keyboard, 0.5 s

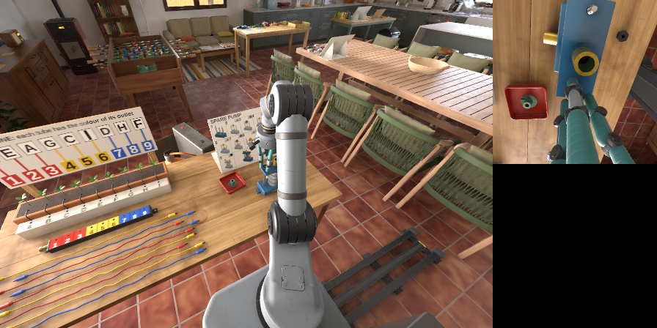R 89 629 627, 0 100 0, 98 0 -21, 26. Camera 806, 0 70 71, 100 0 0

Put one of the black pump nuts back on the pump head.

> a1 s1 e64 x4
